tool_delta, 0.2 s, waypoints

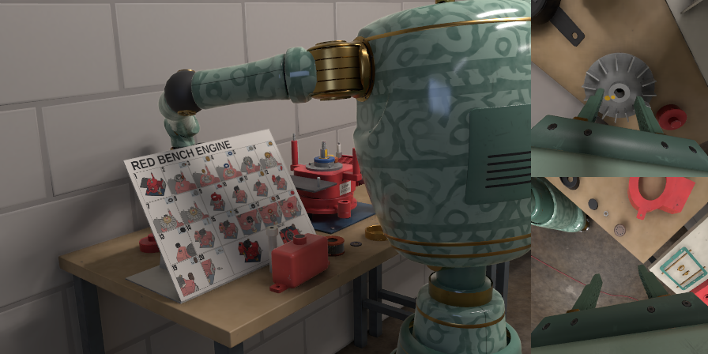R 634 152 1706, 0 100 0, -19 0 98, 64. L -225 434 1512, 0 100 0, -13 0 -99, 54. Base. Camera 1263, -1 24 97, 100 5 0

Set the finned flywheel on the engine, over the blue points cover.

R500500500 L500500519499499500500
